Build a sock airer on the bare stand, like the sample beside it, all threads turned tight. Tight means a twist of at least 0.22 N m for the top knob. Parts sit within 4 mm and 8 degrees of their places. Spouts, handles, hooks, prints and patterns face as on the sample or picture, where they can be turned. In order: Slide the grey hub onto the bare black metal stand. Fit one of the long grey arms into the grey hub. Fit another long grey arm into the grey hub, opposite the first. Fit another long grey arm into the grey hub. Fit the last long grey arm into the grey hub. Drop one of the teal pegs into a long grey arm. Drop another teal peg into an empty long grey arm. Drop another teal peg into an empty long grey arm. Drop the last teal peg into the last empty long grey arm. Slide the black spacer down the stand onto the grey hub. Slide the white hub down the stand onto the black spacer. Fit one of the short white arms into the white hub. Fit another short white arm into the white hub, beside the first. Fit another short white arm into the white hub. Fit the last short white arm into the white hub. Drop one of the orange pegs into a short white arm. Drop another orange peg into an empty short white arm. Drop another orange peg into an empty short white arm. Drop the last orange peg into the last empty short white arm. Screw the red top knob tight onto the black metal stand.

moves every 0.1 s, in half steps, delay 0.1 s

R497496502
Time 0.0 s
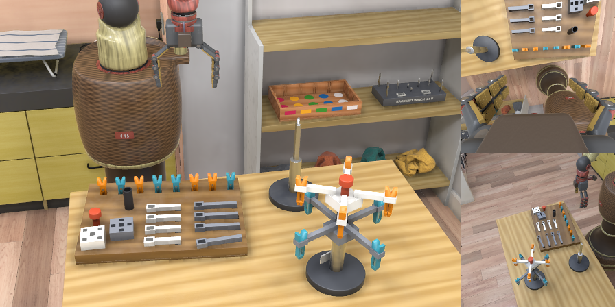C533 R470684624500600500400500493132e424565704

R496500500500502500500
R494506497500508500500
R487516487500516500500
R479524473499526498500
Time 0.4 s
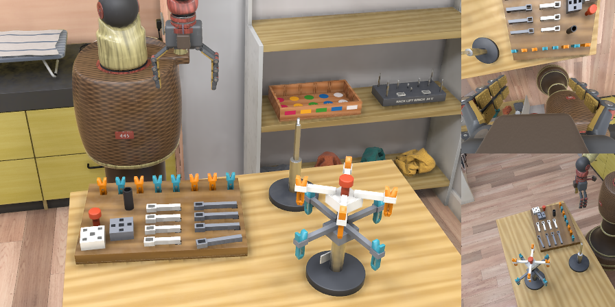C533 R470685624500600501400500497132e425565704

R470532457499534498500
R460536445500536500500
R456538438500536500500
R455542436498538501500
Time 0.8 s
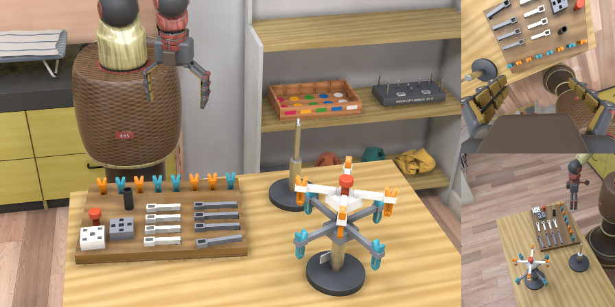C533 R463693613500600501402500522132e426568695

R456544438498538501500
R454546439498536501460
R454548439497536499460
R455550436497536499460
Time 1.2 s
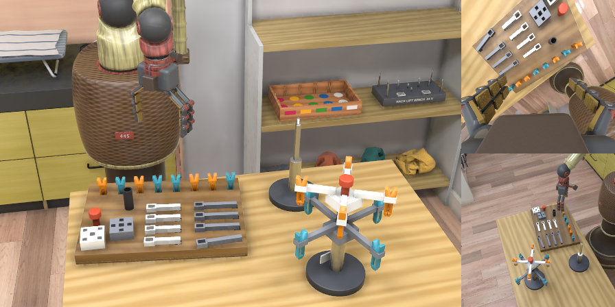C533 R454703599500600501412500548132e426575682

R455550436498536501500
R455550436497536502500
R455550436497538502460
R455548436497538499460
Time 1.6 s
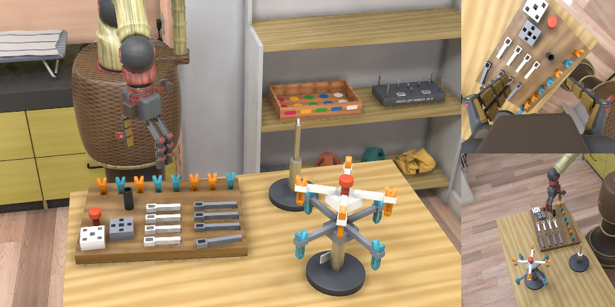C533 R445715584500600501429499571122e424583668

R455548436497536499460
R458548437497536502500
R462546444497536502500
R466544450497536499500
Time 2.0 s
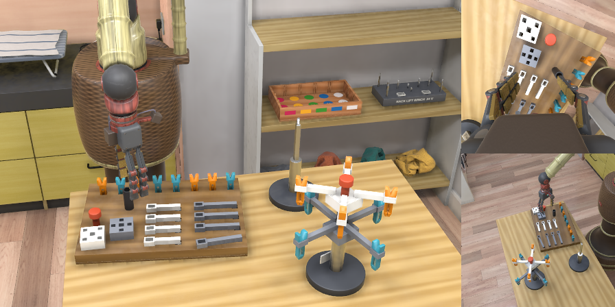C533 R437726570500600501452499588086e422594655

R471542459497536499500
R477540469498536501500
R484534481498532501500
R492530491497524499500
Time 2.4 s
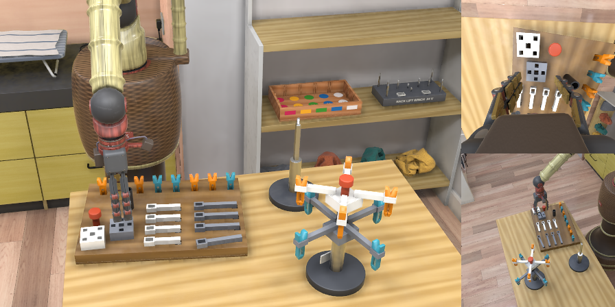C533 R431736561500600501477499597078e420604646

R497522499497514499500
R499518503
R499508503
hold
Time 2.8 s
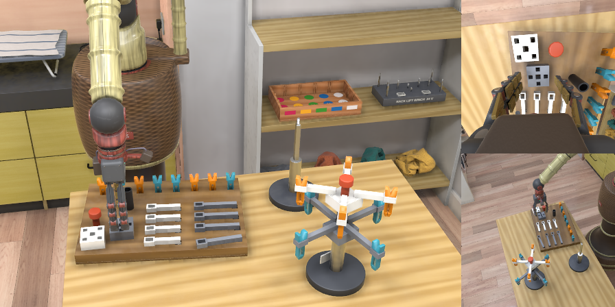C533 R431741560500600500486500599077e419608644

hold
R497496502
hold
hold
R497494502
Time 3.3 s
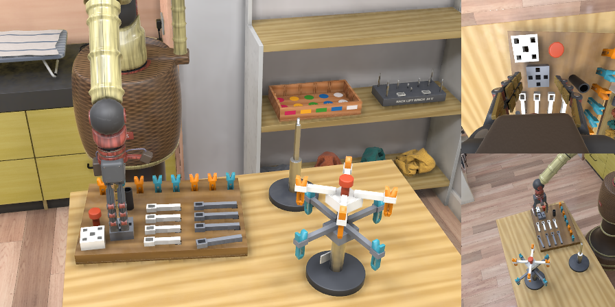C533 R431741560500600500486500599077e419608644

hold
R498494504
R498496504
hold
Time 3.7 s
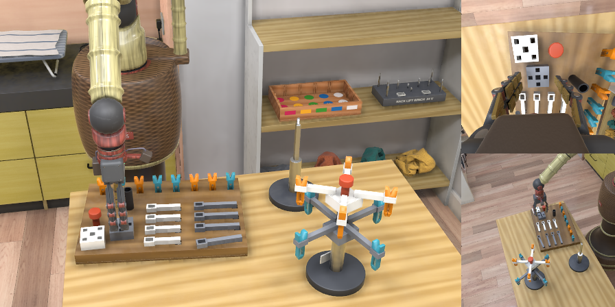C533 R430741561500600500485500599078e419608644

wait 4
R499508503
R499520503
R499530503
R498530501500500500473
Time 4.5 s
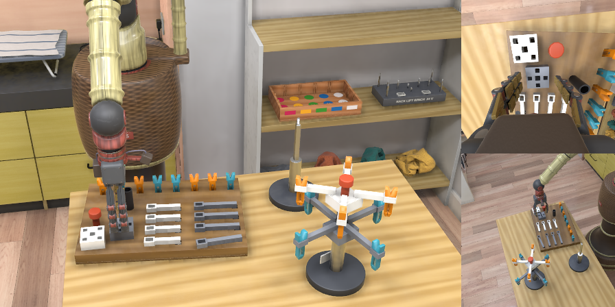C533 R430743561500600500485500599077e419609643

R499528503
R498518501
R498508501
hold
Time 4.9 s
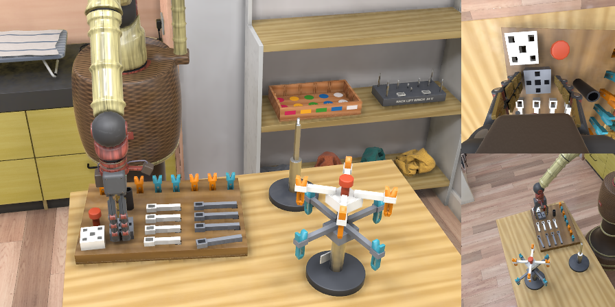C533 R431750560500600500485500599078e420613641

R498496504
hold
hold
hold
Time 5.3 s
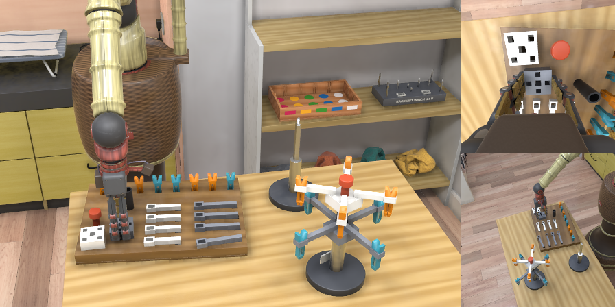C533 R431750561500600500485500599058e420613641

R498488501
R499476503
R502462503
R509454507
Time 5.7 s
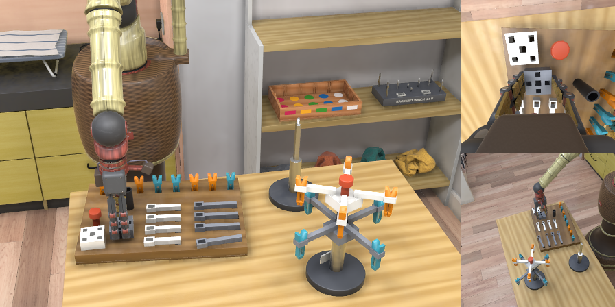C533 R431748561500600500485500599058e420612642

R530446515
R550444526
R569440534500498500500
R580438537
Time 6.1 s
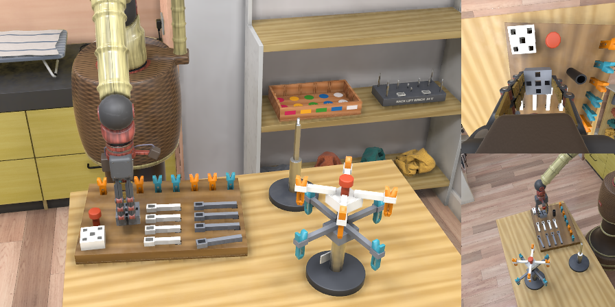C533 R437738564500600500485500599058e423605647

R583438539
R584440541502498499500
R583440539
R583438539
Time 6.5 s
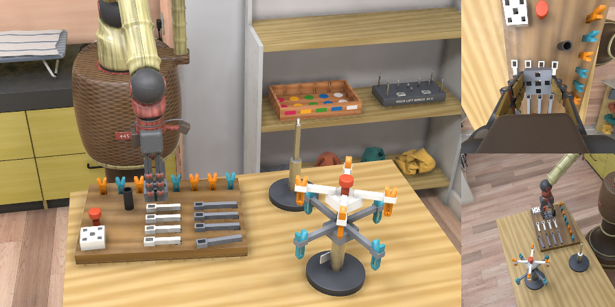C533 R455726572500600499484501599058e431596655

R583436539
R583436539502498499500
R583436539
R583440539
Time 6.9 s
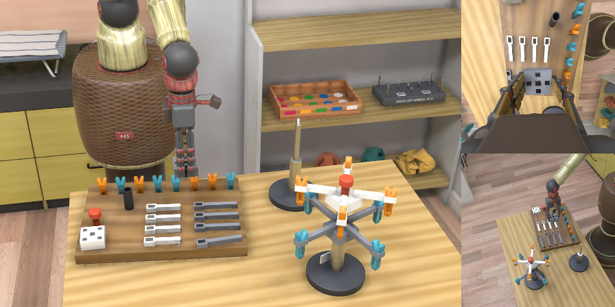C533 R474713580500600500483500599058e438590664

R584440541
R584440541
R586442540499498498500
R587446541
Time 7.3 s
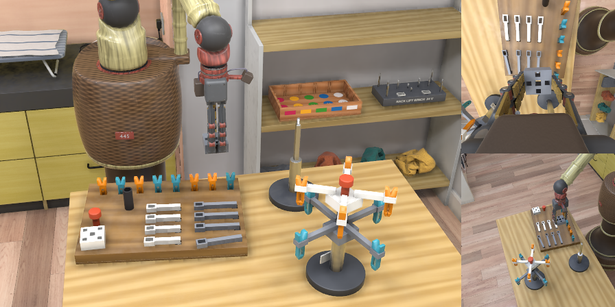C533 R492700589500600500483500599058e444586671

R588448543502498499500
R590452542502498499500
R592462541
R590468542
